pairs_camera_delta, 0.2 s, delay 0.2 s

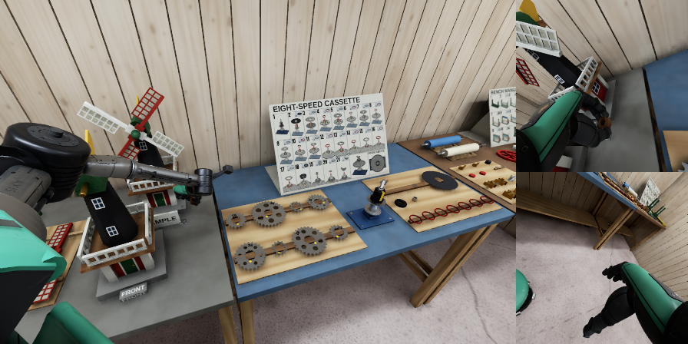R 451 669 216, 0 81 59, 48 -52 71, 96, tips 15 -12 123, 21 106 124, 4 106 125, -13 107 122, -28 104 102. L -230 99 812, -10 70 70, 68 56 -46, 16, tips 15 -32 124, 24 -63 125, 7 -63 125, -10 -40 59, -21 -40 53. Base. Head 29 34. Camera 1467, -1 -82 -57

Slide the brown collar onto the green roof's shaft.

R: position x=+0 y=+0 z=+0 thumb thumb_x=+0 thumb_y=+0 thumb_z=+0 index index_x=+0 index_y=+0 index_z=+0 middle middle_x=+0 middle_y=+0 middle_z=+0 ring ring_x=+0 ring_y=+0 ring_z=+0 little little_x=+0 little_y=+0 little_z=+0 | L: position x=+7 y=-32 z=-51 rotation rx=+14.8 ry=-2.8 rz=+10.3 grip=-15 thumb thumb_x=+2 thumb_y=-14 thumb_z=-5 index index_x=-1 index_y=+7 index_z=-2 middle middle_x=+0 middle_y=+7 middle_z=-3 ring ring_x=+0 ring_y=-1 ring_z=-1 little little_x=+0 little_y=-1 little_z=-2 | base forward=+0 left=+0 turn_left=+0.0
